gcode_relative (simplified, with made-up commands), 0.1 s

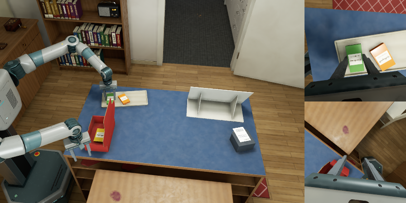R 653 -244 212, 0 0 -100, -85 -52 0, 70. L 640 400 23, 0 0 -100, 98 20 0, 57. Base. Camera 1117 -955 1429, -7 69 -72, 99 11 1

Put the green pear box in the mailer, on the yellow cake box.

T2 G91 G1 X-0.9 Y-0.4 Z13.5 A0.0 B0.0 C0.0 S52.4
